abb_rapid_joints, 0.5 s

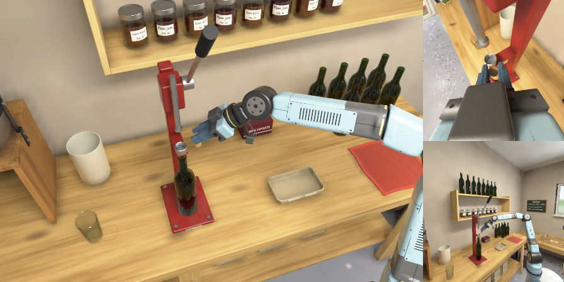R joints 87 22 88 97 3 35 -33, 818 -113 406, 73 29 -62, 38 -93 1, 22. Camera 438 499 1148, 33 -60 -73, -89 -46 -2
MoveAbsJ [87.2,22.3,87.8,96.7,3.0,35.3,-33.4], vmax, fine, tool0;
g_MoveTo 22.2;

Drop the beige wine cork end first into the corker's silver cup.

MoveAbsJ [74.2,25.2,80.7,90.6,-2.4,37.1,-29.7], vmax, fine, tool0;
g_MoveTo 12.8;
